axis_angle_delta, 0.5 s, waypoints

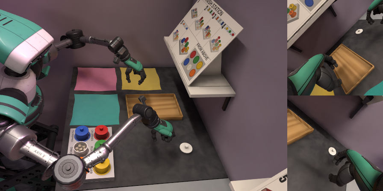R 674 -144 885, 0 1 -100, 100 7 0, 35, tips 15 22 124, 23 72 125, 7 72 125, -10 40 66, -21 39 59. L 579 192 955, 1 0 -100, -99 17 -1, 39, tips 15 -20 124, 24 -74 125, 6 -74 125, -10 -40 66, -22 -39 59. Base. Camera 442 -808 1694, 15 76 -64, 99 -11 10

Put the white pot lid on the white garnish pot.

right position: 0.0 0.0 0.0; gripper: 3.5; thumb: 0.0 0.0 0.0; index: 0.0 -0.1 0.0; middle: 0.0 -0.1 0.0; ring: 0.0 0.0 0.0; little: 0.0 0.0 0.0
left position: -0.1 0.0 0.0; thumb: 0.0 0.0 0.0; index: 0.0 0.0 0.0; middle: 0.0 0.0 0.0; ring: 0.0 0.0 -0.1; little: 0.0 0.1 0.0
base: 4.9 0.6 -0.1
